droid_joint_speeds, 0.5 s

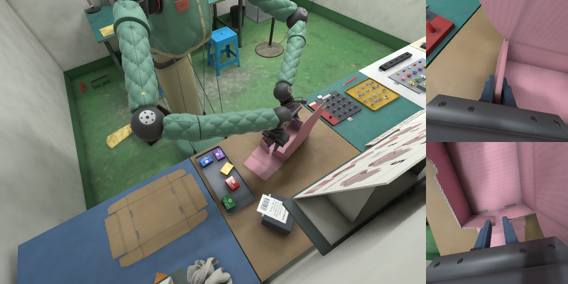R joints 66 37 -89 94 69 -78 -29, 775 -144 71, 0 -1 -100, 100 -4 0, 24. L joints 54 35 -88 101 18 -66 78, 790 82 29, 62 -2 -78, -4 -100 -1, 14. Torso joints 837. Base. Camera 990 -685 905, -45 37 -81, 73 68 -9

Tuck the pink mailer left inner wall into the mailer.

[0.00, 0.00, 0.00, -0.01, 0.01, 0.00, -0.01, 0.77, -0.02, -0.01, 0.00, -0.03, -0.01, 0.02, 0.00, 0.89, -0.001, 0.000, 0.000, 0.000]
